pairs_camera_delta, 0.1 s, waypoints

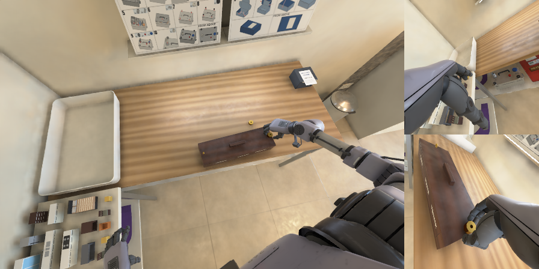R 373 3 906, 1 37 93, -83 -51 22, 34, tips 15 22 125, 23 71 126, 5 72 125, -11 40 66, -27 37 59. L -265 412 620, -6 28 96, 51 83 -21, 96, tips 15 12 123, 26 -105 124, 5 -106 125, -16 -106 122, -40 -102 103. Base. Head -31 68. Camera 1731, 0 -38 -92

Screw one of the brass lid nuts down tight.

R: position x=-1 y=-2 z=-1 rotation rx=-0.8 ry=-16.3 rz=-38.2 grip=+1 thumb thumb_x=+0 thumb_y=+0 thumb_z=+0 index index_x=+0 index_y=+0 index_z=+0 middle middle_x=+0 middle_y=+0 middle_z=+0 ring ring_x=+0 ring_y=+0 ring_z=+0 little little_x=+0 little_y=+0 little_z=+0 | L: position x=+0 y=+0 z=-1 rotation rx=+0.0 ry=+0.4 rz=+0.0 | base forward=+0 left=+1 turn_left=+0.0 | head pan=+0.2 tilt=+0.0
